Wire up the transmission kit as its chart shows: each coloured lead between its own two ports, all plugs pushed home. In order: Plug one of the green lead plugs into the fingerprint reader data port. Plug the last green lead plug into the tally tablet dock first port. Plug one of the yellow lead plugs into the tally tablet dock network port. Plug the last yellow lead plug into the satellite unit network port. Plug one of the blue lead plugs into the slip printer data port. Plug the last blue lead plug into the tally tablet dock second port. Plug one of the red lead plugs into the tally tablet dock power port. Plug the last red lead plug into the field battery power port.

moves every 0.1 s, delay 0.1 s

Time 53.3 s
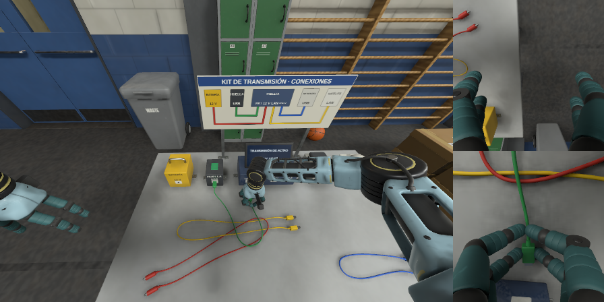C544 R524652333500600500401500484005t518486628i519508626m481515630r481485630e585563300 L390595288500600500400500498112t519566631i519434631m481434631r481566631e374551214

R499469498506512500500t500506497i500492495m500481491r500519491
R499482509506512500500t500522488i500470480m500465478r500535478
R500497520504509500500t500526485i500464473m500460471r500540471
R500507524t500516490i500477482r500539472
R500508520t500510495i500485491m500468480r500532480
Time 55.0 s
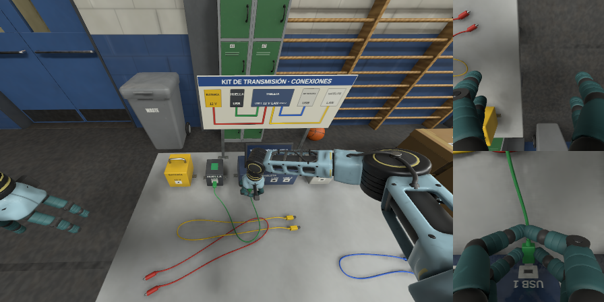C544 R523647341501600506400501497000t518491626i519502623m481514630r481486629e583562300 L390595288500600500400500498112t519566631i519434631m481434631r481566631e374551214

R502497505496500501500t500488505i500517507m500499500r500501500
R501497506t500493503i500511505m500495498r500505498
R501498506t500509495i500488493m500476488r500523488
R500499507t500525486i500467477m500462474r500538474
R501499507t500524486i500467476m500461471r500539471e494498503
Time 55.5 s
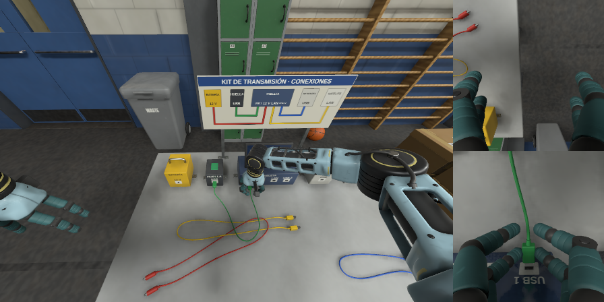C544 R523647343500600503400500497000t518489626i519506624m481514630r481486629e582563301 L390595288500600500400500498112t519566631i519434631m481434631r481566631e374551214

R501499507t500514492i500481486m500463474r500537474
R501500506t500508496i500489493m500470481r500530481
R501500507t500502499i500497498m500478488r500522488
R501501508t500496502i500505503m500486494r500514494
R501500510t500490505i500514506m500496499r500504499
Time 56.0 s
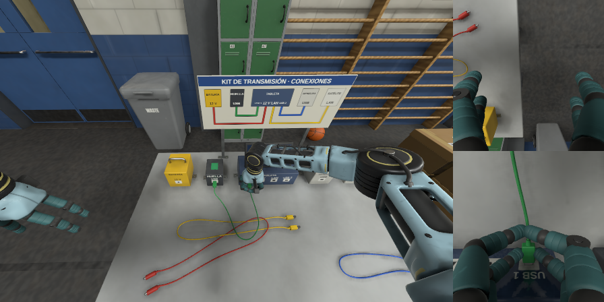C544 R523646346500600502400500497000t518491625i519502622m481514629r481486629e580562302 L390595288500600500400500498112t519566631i519434631m481434631r481566631e374551215

R501500511t500488505i500517507m500501500r500499500
R500500509t501500500i500501501m500487495r500513495
R500500507t500517491i500477487m500470483r500530483
R501499506t500527484i500464474m500460471r500540471
R501499508t500520488i500472479
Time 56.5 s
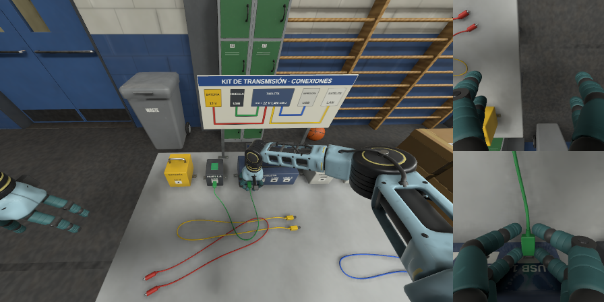C544 R523647349500600502400500497000t518494624i519502622m481513629r481486630e578563303 L390595288500600500400500498112t519566631i519434631m481434631r481566631e374551214

R501499509t500514492i500479484
Ri500480486
Rt500515492
R501500501500500500500t500516491i500479486
hold
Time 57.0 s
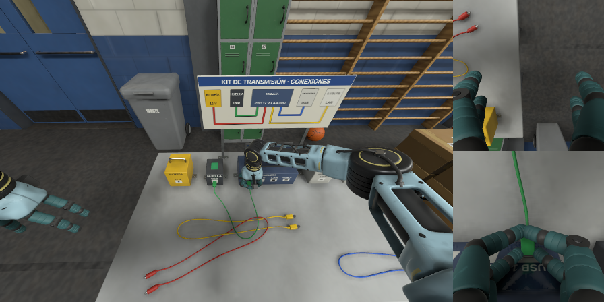C544 R523647350500600503400500497000t518492625i519501622m481513629r481486629e577563304 L390595289500600500400500498112t519566631i519434631m481434631r481566631e374551215

Rt500517490
hold
Rt500516490i500480484
Rt500515490
Rt500511493i500485489m500466477r500535477
Rt500505497i500493495m500473484r500528484
Rt500499500i500501500m500481490r500520490
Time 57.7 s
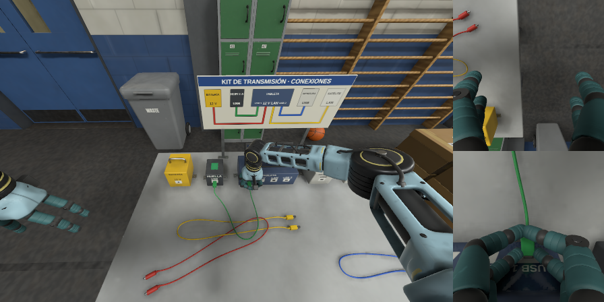C544 R523647349500600503400500497000t518491626i519501622m481513629r481486630e578563303 L390595288500600500400500498112t519566631i519434631m481434631r481566631e374551215

R501499501t500497502i500505502m500485493r500516493
R501499498t500494503i500510504m500491496r500510496
R502499496t500489505i500517507m500501500r500501500
Rt500489504i500519507m500506501r500495501
R501499496i500513505m500506502r500494502
Rt500498500i500506502m500505501
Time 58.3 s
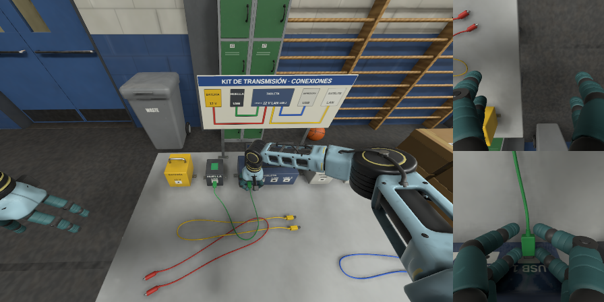C544 R523647348500600503400500497024t518478631i519519629m481518630r481483630e579563302 L390595288500600500400500498112t519566631i519434631m481434631r481566631e374551213

Rm500502501r500498501
Rt500501500i500500501
Ri500499501
hold
Rt500501500i500499500
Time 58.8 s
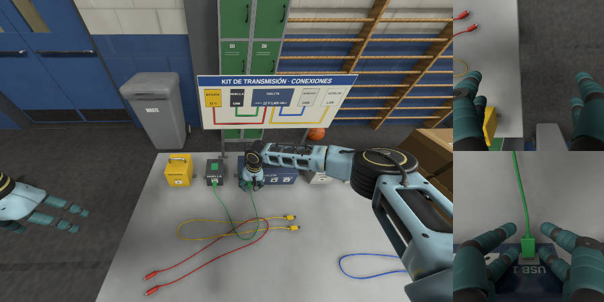C544 R523647348500600502400500497027t518478631i519522631m481521631r481480632e579563302 L390595288500600500400500498112t519566631i519434631m481434631r481566631e374551214

R501500496504500500500
R501502493508500501500t500501500i500499500
R501503490511500501500t500501500
R502504489512501501500t500501500i500499500
R501503491510500500500
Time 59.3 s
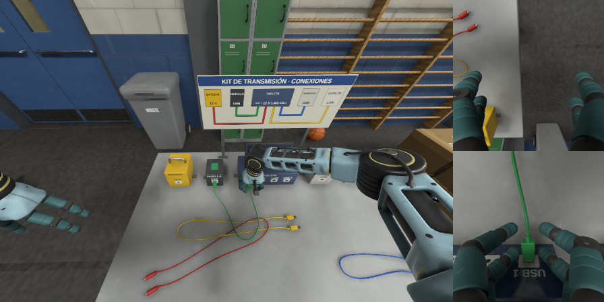C544 R523647346499599513400500497025t518479631i519521631m481521631r481480632e583562301 L390595288500600500400500498112t519566631i519434631m481434631r481566631e374551214

hold
R500501497502500500500
hold
hold
hold
hold
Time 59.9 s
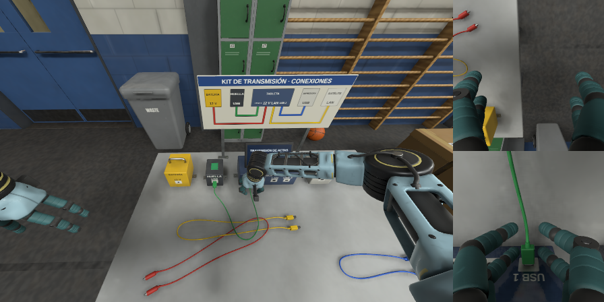C544 R523648345499598518400500497024t518480631i519520631m481521631r481480632e584562300 L390595288500600500400500498112t519566631i519434631m481434631r481566631e374551214

Rt500502500i500497500m500497500r500503500
Rt500505500i500495500m500494500r500506500
Ri500495500r500506500
Rt500505500i500495500m500494500r500506500
Rt500505500i500495500m500494499r500501499
Rt500505500i500495500m500499499
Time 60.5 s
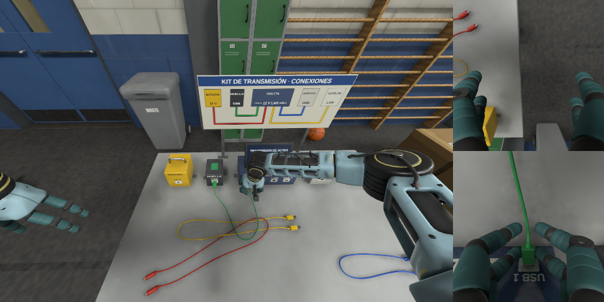C544 R523648345499598517400500497011t518486631i519514631m481515632r481484632e584562300 L390595288500600500400500498112t519566631i519434631m481434631r481566631e374551214

Rt500505500i500495500
Rt500505500i500495500
Rt500505500i500495500
Rt500505500i500495500
Rt500506500i500494500m500499500
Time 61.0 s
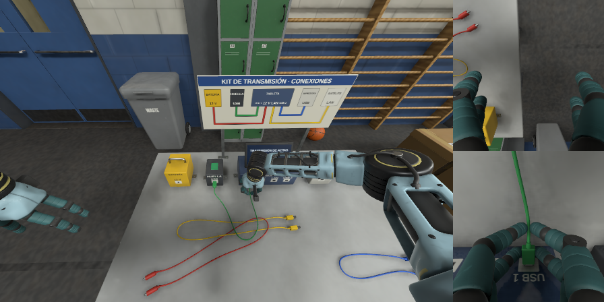C544 R523648345499598517400500497001t518492632i519509632m481516631r481484631e584562300 L390595288500600500400500498112t519566631i519434631m481434631r481566631e374551214

Rt500507499i500493499
Rt500511494i500484492m500486495r500513495
Rt500524486i500466478m500468483r500531484
Rt500533476i500455461m500456468r500543469
Rt500535475i500454459m500456466r500544467
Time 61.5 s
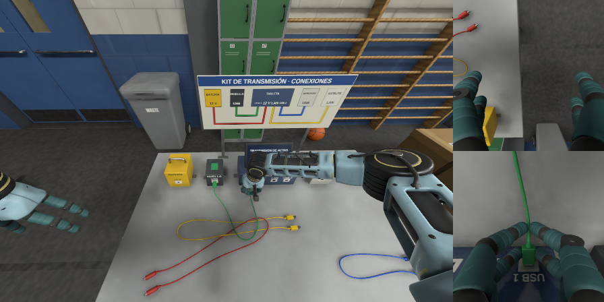C544 R523648345499598517400500497000t518493632i519508632m481514631r481486630e584562300 L390595288500600500400500498112t519566631i519434631m481434631r481566631e374551214

Rt500534475
hold
Ri500457461
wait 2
Rt500530478
R502498499
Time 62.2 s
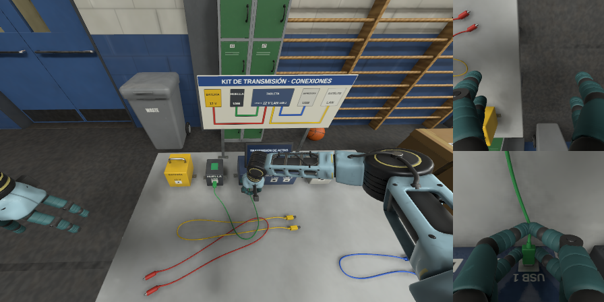C544 R523648345499598517400500497000t518496631i519506631m481514631r481487630e584562300 L390595288500600500400500498112t519566631i519434631m481434631r481566631e374551214

R502498500
R502498502
R501499505
R501499507
R501499509
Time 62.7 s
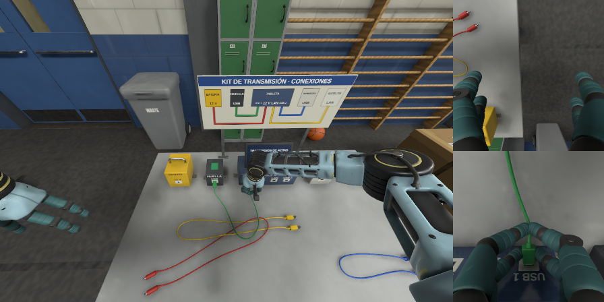C544 R523648346499599517400500497000t518496631i519506631m481514631r481487630e584562301 L390595288500600500400500498112t519566631i519434631m481434631r481566631e374551215

R501499511
R501499513
R501500512
R501499513
R501500515
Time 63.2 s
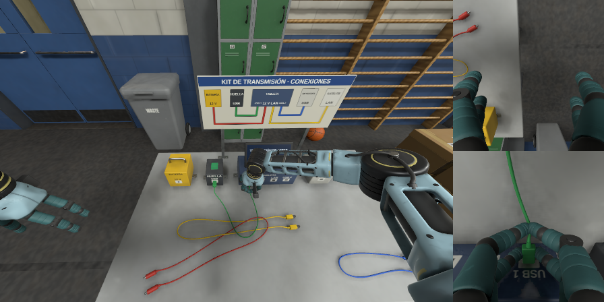C544 R523648348499599517400500497000t518496631i519506631m481514631r481487630e582563302 L390595289500600501400500498112t519566631i519434631m481434631r481566631e374551216

R501500517
R501501502500500500500
hold
hold
hold
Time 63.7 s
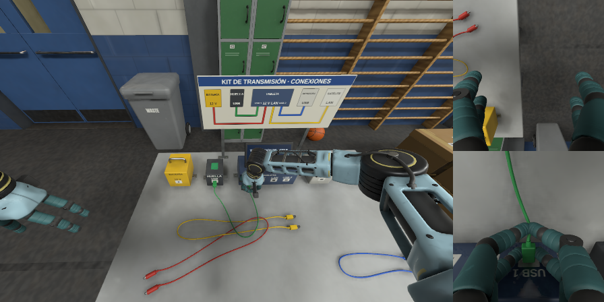C544 R523648347500599516400500497000t518496631i519506631m481514631r481487630e583563301 L390595288500600500400500498112t519566631i519434631m481434631r481566631e374551214

hold
hold
R501500498501500500500
R501500496
hold
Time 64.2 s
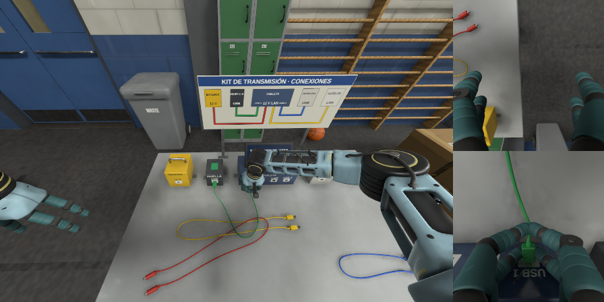C544 R523648347500598517400500497000t518496631i519506631m481514631r481487630e583562301 L390595288500600500400500498112t519566631i519434631m481434631r481566631e374551214

R501500496
hold
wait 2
R501500499
R501500501
hold
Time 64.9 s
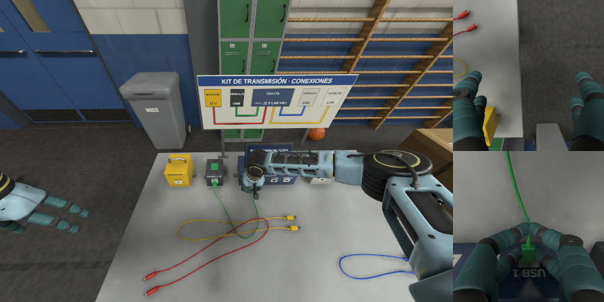C544 R523648347500598518400500497000t518496631i519506631m481514631r481487630e584562300 L390595288500600500400500498112t519566631i519434631m481434631r481566631e374551213

hold
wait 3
Rt500527481i500461466m500459470r500540471
Rt500511492i500478485m500475486r500524487
Rt500492499i500504497m500497498r500502498
Rt500485501i500514500m500506500r500494501
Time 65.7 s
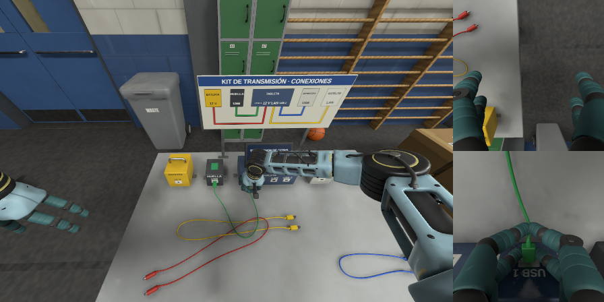C544 R523648347500598518400500497000t518493630i519506630m481514631r481486630e583563301 L390595288500600500400500498112t519566631i519434631m481434631r481566631e374551214

Rt500484501i500516500m500507500r500493500
Rt500490501i500516501m500506500r500494501
Rt500497500i500506500m500503500r500497500
Ri500500501m500501500
Rm500499500r500501500
